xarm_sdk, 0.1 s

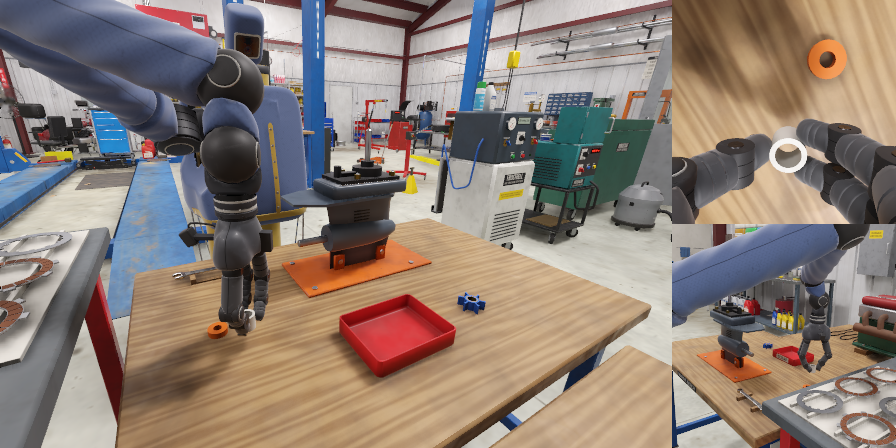R 764 -218 67, -2 0 -100, -84 54 1, 16, tips 0 -20 177, 15 19 179, -15 18 178. Camera 1212 -310 384, -81 48 -33, 50 87 2
arm.set_servo_cartesian([764.3, -218.3, 66.8, 179.3, -0.6, -122.4])
arm.set_gripper_position(87)
arm.move_thumb(0.0, -19.6, 176.5)
arm.move_index(15.2, 18.5, 178.5)
arm.move_middle(-15.2, 18.4, 177.6)

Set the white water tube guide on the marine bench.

arm.set_servo_cartesian([764.4, -219.2, 36.1, 179.6, -0.4, -120.7])
arm.set_gripper_position(5)
arm.move_thumb(0.0, -10.7, 173.3)
arm.move_index(15.2, 9.7, 175.6)
arm.move_middle(-15.2, 11.7, 175.1)
